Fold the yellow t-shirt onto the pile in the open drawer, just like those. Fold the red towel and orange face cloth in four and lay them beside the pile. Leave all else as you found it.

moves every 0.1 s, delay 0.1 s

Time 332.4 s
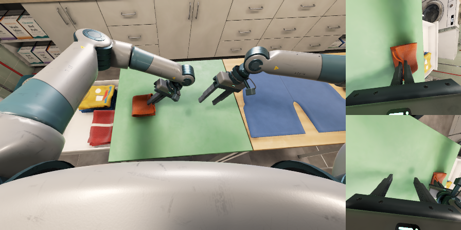C563 R544641339458590495410457490075e645563302 L469656346431572493429430492005e440570343 E500563

hold
L497497498500499500521
L495495498e500491502
L494494498e501485503
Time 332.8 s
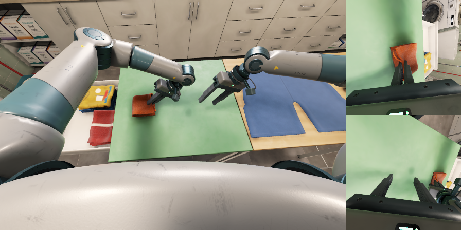C563 R544641339458590495410457490075e645563302 L469655346431572492428431492005e439569343 E500563

L494494498e502485503
Le502489502
hold
L500499499
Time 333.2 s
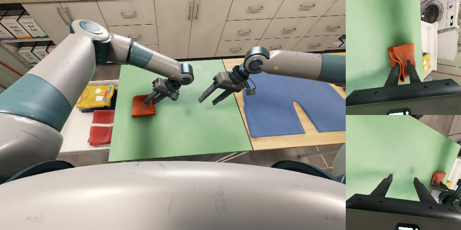C563 R544641339458590495410457490075e645563302 L468654346431572492428431492026e439565344 E500563

L503499500e509494501
L506499500e512493501
L508498501e515491501
L511498500e516493501
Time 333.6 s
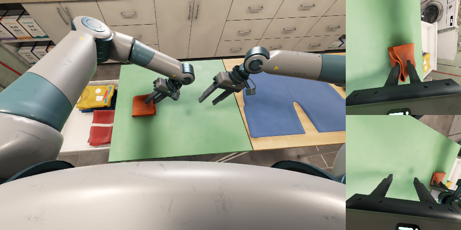C563 R544641339458590495410457490075e645563302 L469654346431572492429430492026e442563344 E500563

L511497500
L512496500
L513495501e517493500
L513494501e519490500
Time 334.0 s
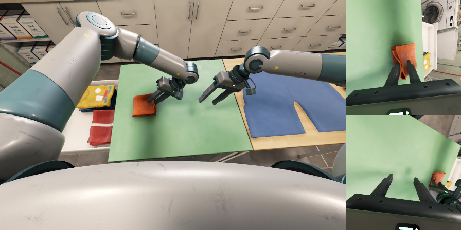C563 R543641339458590495410457490075e645563302 L473653346431572492429430492026e447561344 E500563

L513494501e519489500
L512494500e515492499
L511493500
L509493500
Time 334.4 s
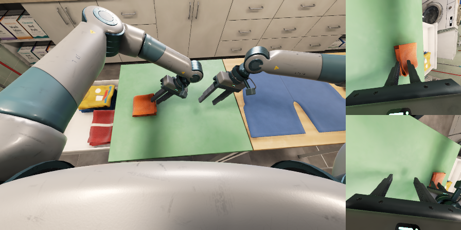C563 R543641339458590495410457490075e645563302 L478652347431572492429430492026e452558344 E500563

L507495499
hold
hold
hold
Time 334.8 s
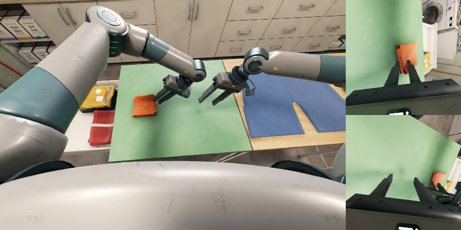C563 R543642339458590495410457490075e645563303 L480651347431572492429430492026e454558344 E500563

L499499500
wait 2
L497497499500500498500
L495496498500500495500
L493494498501500493500
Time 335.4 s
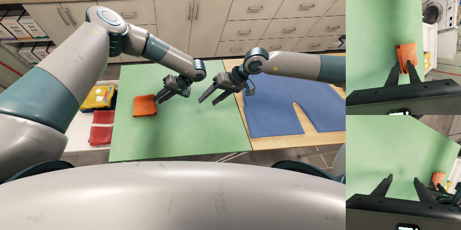C563 R543642339458590495410457490075e645563302 L479650347432572492428431492026e452557344 E500563

L491494498501500492500
L490493498501499491500
L490492499501499490500
L489491498501499489500
